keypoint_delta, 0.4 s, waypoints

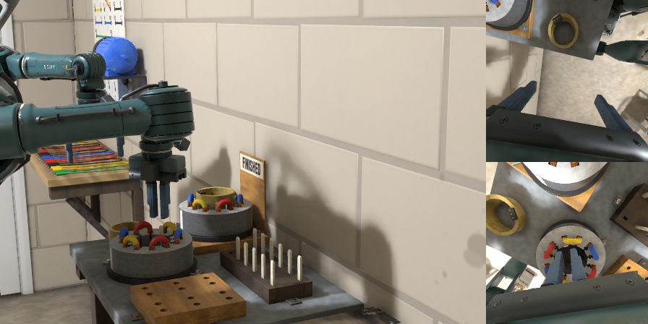R -183 405 1474, 0 100 1, 93 0 -37, 15. L -358 322 1705, 1 100 1, -92 2 -40, 110. Base. Camera 1367, 0 20 98, 100 2 0

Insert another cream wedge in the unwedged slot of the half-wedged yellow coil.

R596498458504500516494500483 L500498500 B500500500
